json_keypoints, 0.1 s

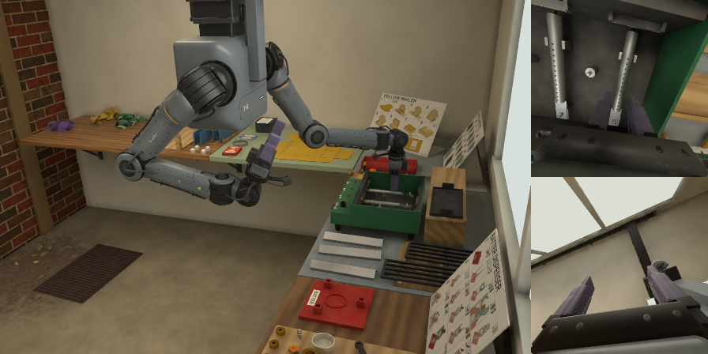R 233 -201 543, 45 2 89, -19 98 7, 94. L 476 551 95, 1 1 -100, 0 100 1, 32. Base. Camera 666 -1397 932, -34 86 -38, 94 35 -5
{"right": {"points": [179.7, -202.8, 436.0, 244.1, -256.5, 539.1, 222.8, -144.8, 547.5]}, "left": {"points": [475.5, 549.8, 215.4, 476.0, 576.7, 95.5, 476.2, 524.6, 95.2]}, "base": [0.0, 0.0, 0.000]}

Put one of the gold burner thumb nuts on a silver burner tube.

{"left": {"points": [467.7, 554.6, 257.7, 467.7, 584.1, 137.9, 469.2, 527.0, 137.5]}}
